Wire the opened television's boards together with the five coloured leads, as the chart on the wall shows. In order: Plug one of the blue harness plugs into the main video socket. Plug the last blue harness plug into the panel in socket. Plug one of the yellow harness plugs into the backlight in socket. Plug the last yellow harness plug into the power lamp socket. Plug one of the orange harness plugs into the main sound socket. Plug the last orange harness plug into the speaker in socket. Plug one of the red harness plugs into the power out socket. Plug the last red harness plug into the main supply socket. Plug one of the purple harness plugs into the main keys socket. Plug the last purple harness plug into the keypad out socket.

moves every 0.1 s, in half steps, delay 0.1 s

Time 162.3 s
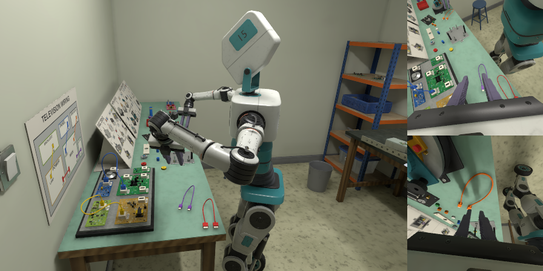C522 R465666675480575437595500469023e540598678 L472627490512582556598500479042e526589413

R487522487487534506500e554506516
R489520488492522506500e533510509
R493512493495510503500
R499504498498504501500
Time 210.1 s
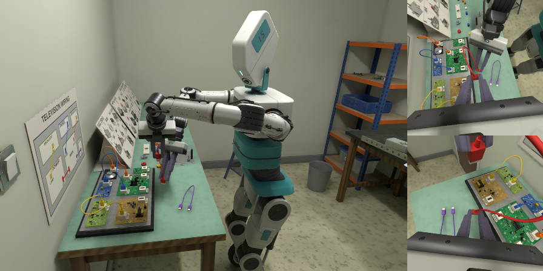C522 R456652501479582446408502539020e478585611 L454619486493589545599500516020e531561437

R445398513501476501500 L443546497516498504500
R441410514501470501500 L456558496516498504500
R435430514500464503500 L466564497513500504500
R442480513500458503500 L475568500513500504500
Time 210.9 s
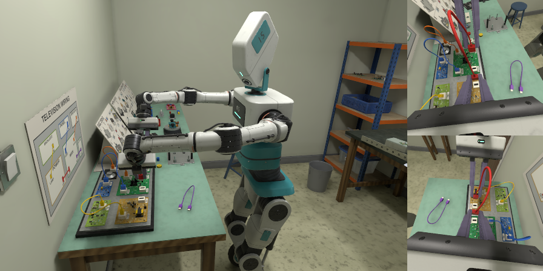C522 R434634506506582444400501490020e479587601 L437644486490578562599500516020e518582442

R493614501 L494572500504500501500
R496592501e507542496 L499558501
R499566501e504526496 L500542500
R499534501 L500522500
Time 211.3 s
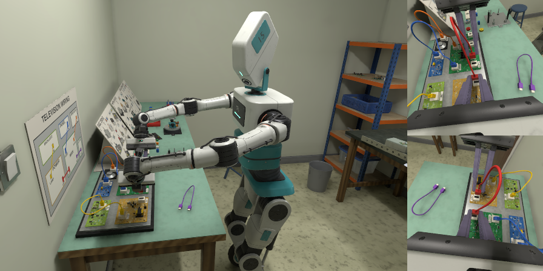C522 R432658507509582444401500484020e480599597 L436659486490575565599500516020e517593443

hold
hold
hold
hold
R500504500 L500504497501498499500
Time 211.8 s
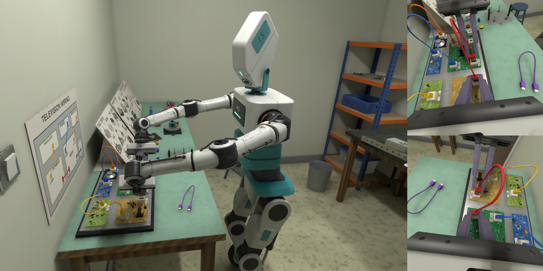C522 R432662507508582444401499484020e481601596 L436662486489575565599500516020e516595444

R501508499501500501500 L501508496
R501512499 L501510499
R500510500 L500508500
R500512503 L500512500
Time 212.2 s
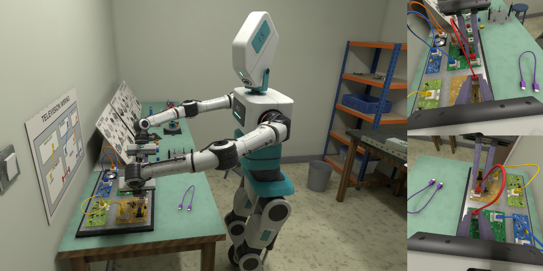C522 R432664507508583445401499484020e481602596 L436663485489575566599500517020e516596444

R500514503 L500514497
R499520504500500500500 L501520493
R499526507 L501526493
R497532508 L501532490
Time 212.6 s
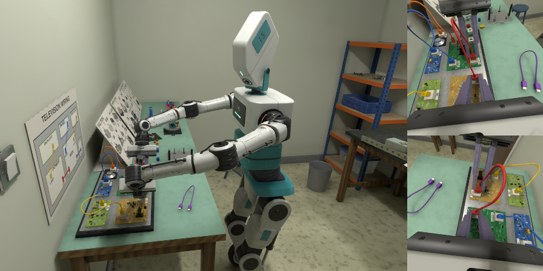C522 R432665507508582443401498484020e481603596 L436664485489574567599500517020e516597444

R497536511 L501536487
R499532510 L501536487
R499528510
R499522507 L500522492
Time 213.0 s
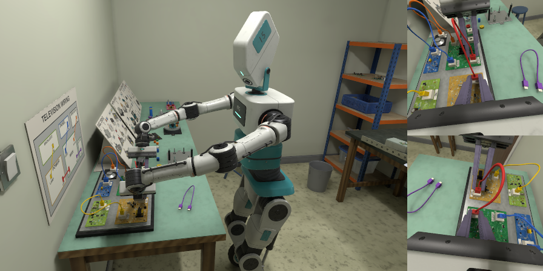C522 R432666507508581441401498484020e481604597 L436666485488572568599500516020e516599445

R499516504 L500514494
R499510501 L500510497
R499506501 L500504497496500499500
R499504501
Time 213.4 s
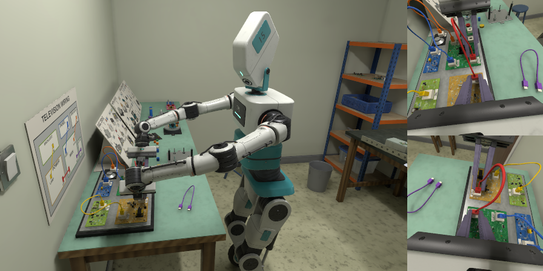C522 R432666507508582443401499484020e481604596 L436666485489574567599500517020e516598444

hold
hold
R499504501501500501513 L500504497499500499513
hold
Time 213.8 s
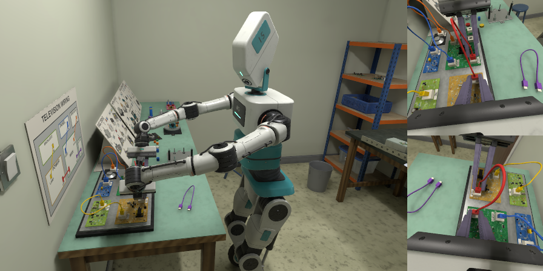C522 R432666507508582444401499484020e481604596 L436666485489574566599500517020e516598444

hold
hold
hold
hold
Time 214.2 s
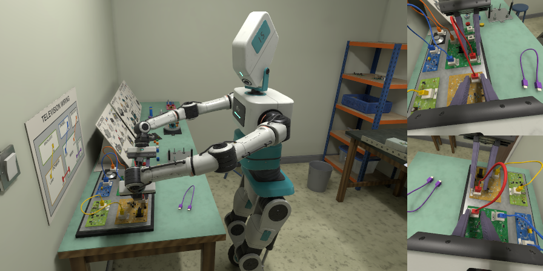C522 R432667507508583444401499484033e481604596 L436666485489574566599499517033e516598444

R501496501 L501486493
R501492504 L506466472
R497488508 L509442449
R497482511 L510422431
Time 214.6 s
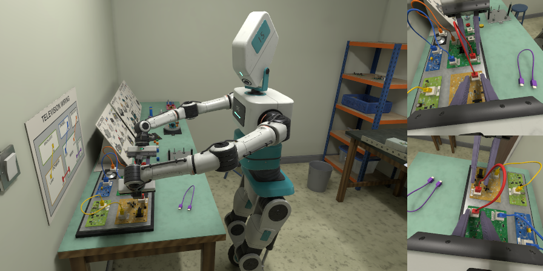C522 R432666508508583444401498484033e481603597 L437661481490575566599499517033e517596443

R499480513 L514410432
R499480516 L518402442500502500500
R499480516500500500509 L535416456497512500491
R499478513 L562448469493524499500
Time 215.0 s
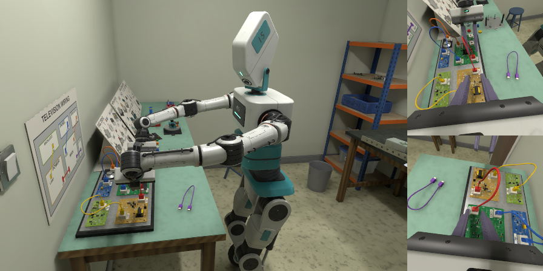C522 R432661511507583444401498484033e480602601 L440641467490575566599500515033e520589440

R499480513 L572484484483528497500
R499480513 L558510499467522499500e538464473
R497480514 L544524510458514500500
R499480516e494482514 L538530516455512500500
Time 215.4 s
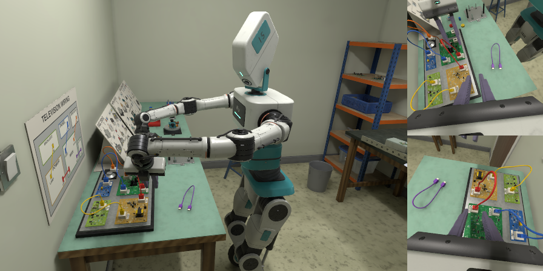C522 R431657513507583444401498484042e479600604 L454639464501586552600500498024e527582434

R499480513 L537532520455510500500
R499480513 L535532521456510501500
R497480514 L534532525456510504500
R497480514 L531532531455508506500
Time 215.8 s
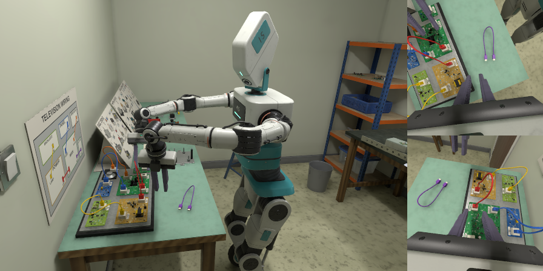C522 R431652517507583444401498484042e478597608 L462646468502598519600500491024e531576432

R497480514 L531532534455506506500
R497480514 L531532537456506504500e460474537
R499480513 L530530538456506504500e449472551
R499478513 L528530542455506506500
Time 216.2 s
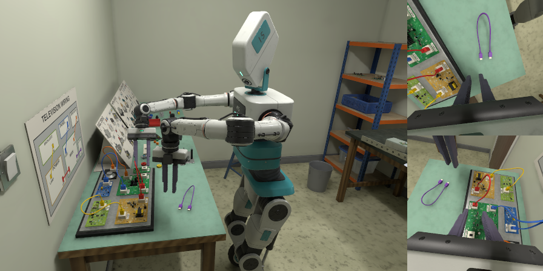C522 R430648520507583444401498484042e478595611 L468653476498599485599500486024e527571436

R499478513 L527530544453504507500
R499478510 L525530545455500506500
R499478507 L524530547455500506500
R500476506 L523530545456500507500
